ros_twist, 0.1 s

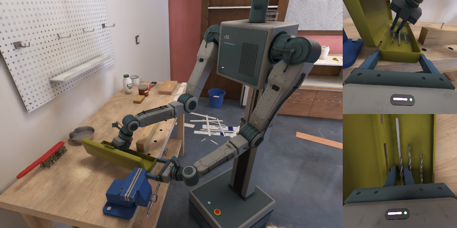R 766 -190 25, 51 -6 -86, -76 -49 -42, 18. L 634 -25 16, 52 -84 -16, -85 -53 0, 100. Camera 909 652 737, -44 -75 -50, -85 52 -3

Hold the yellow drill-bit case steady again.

right_twist: {linear: {x: -0.003, y: 0.001, z: 0.009}, angular: {x: 0.00, y: 0.00, z: 0.00}}
right_gripper: {position: 0.021}
left_twist: {linear: {x: 0.000, y: 0.000, z: 0.000}, angular: {x: 0.00, y: 0.00, z: 0.00}}
left_gripper: {position: 0.090}
